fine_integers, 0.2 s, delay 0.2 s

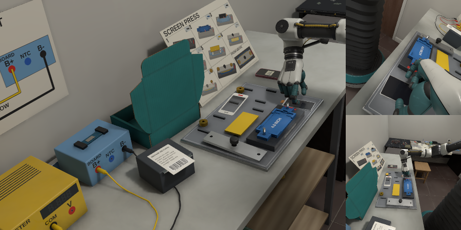R 312 -486 31, -25 6 -97, 26 97 0, 32, tips 16 14 109, 15 80 110, 7 43 74, -10 40 66, -22 39 60. Base. Camera 281 760 771, 31 -79 -53, -95 -29 -12
31185,-48607,3087,-3727,-28614,-421,3236,1566,1408,10861,1541,7950,10991,660,4337,7425,-1000,3993,6576,-2170,3915,5952,0,0,0

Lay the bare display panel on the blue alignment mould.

31263,-48591,719,-3725,-28613,-464,3262,1557,1387,10862,1536,7966,10995,660,4336,7379,-1028,4018,6555,-2132,3919,5910,0,6,1
